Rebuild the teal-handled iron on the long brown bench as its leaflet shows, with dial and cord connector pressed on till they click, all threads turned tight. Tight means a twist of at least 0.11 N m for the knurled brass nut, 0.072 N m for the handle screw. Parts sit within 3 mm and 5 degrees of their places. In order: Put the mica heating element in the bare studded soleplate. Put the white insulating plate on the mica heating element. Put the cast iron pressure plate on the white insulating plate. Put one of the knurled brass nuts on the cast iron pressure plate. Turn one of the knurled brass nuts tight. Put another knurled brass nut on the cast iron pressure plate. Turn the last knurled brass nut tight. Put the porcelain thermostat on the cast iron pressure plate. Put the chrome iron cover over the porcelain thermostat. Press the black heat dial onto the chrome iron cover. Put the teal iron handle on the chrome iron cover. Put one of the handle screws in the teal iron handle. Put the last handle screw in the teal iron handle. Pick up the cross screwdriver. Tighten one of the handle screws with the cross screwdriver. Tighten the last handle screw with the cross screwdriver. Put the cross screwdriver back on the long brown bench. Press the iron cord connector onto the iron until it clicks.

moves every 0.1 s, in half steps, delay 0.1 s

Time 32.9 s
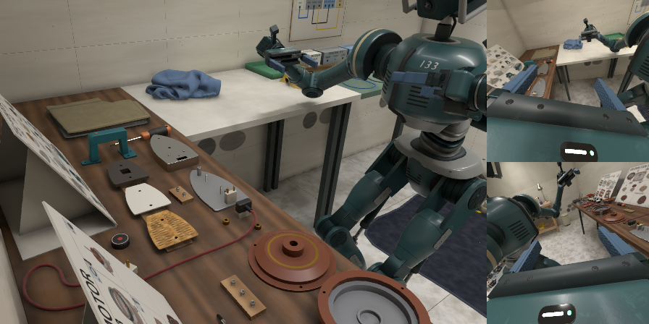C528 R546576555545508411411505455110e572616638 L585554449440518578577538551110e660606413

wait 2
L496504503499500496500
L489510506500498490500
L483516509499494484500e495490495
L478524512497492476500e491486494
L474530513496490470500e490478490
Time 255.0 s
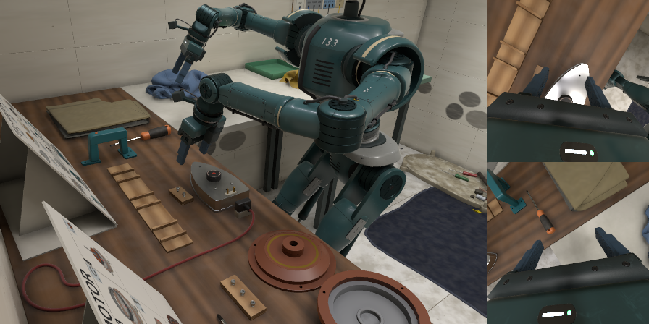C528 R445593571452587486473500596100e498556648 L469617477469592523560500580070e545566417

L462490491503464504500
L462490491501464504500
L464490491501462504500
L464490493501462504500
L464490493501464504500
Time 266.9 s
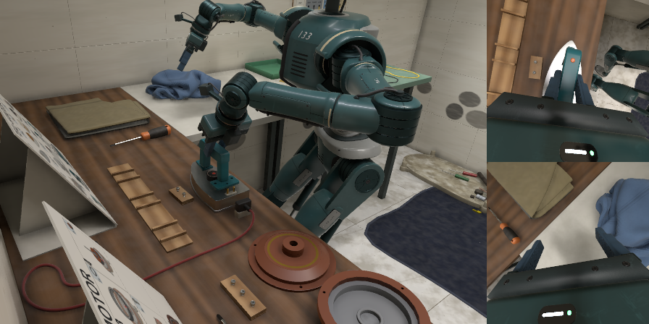C528 R443593608451587495490500600100e509555675 L485609470472587541582500557026e568561416

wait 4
L500500500
L500502500
L500506500
L498508500
L500508500
L500508500
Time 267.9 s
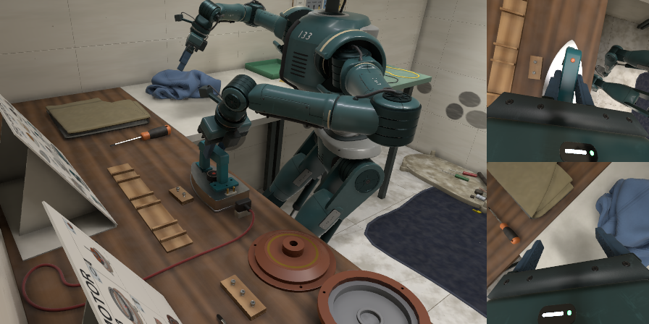C528 R443593608451587495490500600100e509555675 L484611470472587541582500557026e568562416

L500508500
L500510500
L502510500
L500498500
L500498500
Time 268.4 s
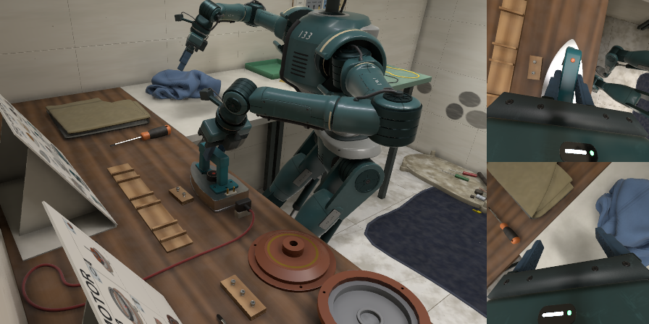C528 R444593608451587495490500600100e509555675 L484612470471586542582500557026e569562416

hold
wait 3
L502500500
L502502500
L500506500
L500508500
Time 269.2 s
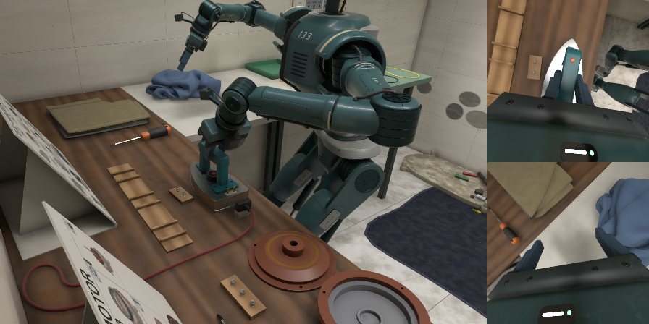C528 R443593608451587495490500600100e509555675 L484612470472586542582500557026e568562416

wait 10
L500500500500500500500
hold
hold
hold
L500502500500500500514
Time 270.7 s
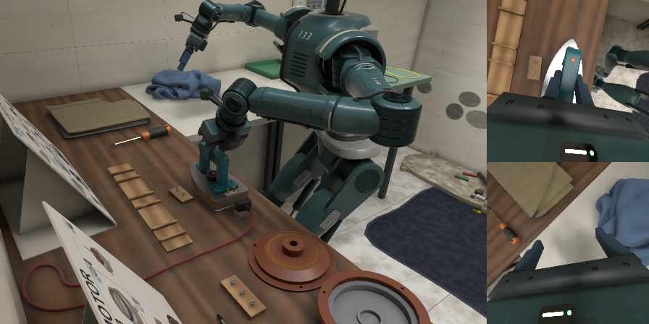C528 R443593608451587495490500600100e509555675 L484612470471586542582500557026e569562416

L500504500
hold
L500502498
hold
L502500500
L500494500
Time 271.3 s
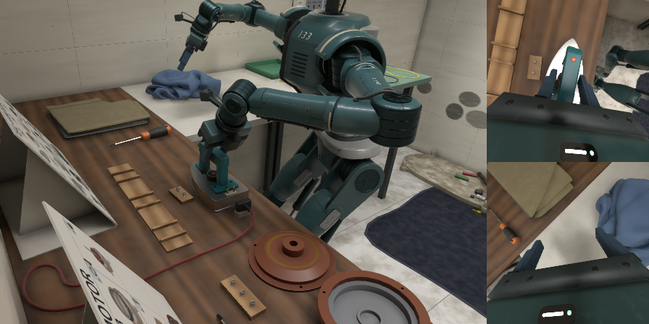C528 R443593608451587495490500600100e509555675 L484612470471586542582500557040e569562416

L500486500
L500476500498498498509
L498468498498492498500
L495462497500486498500
L493464495497480494500
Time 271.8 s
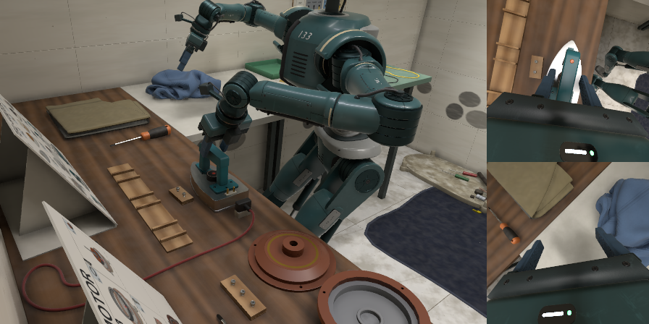C528 R443593608451587495490500600100e509555675 L484608470471587540581500559049e569561416

L491468494496474493500
L490474492495468493500
L490480490495466493500
L489482488495464493500
L489482488495464493500
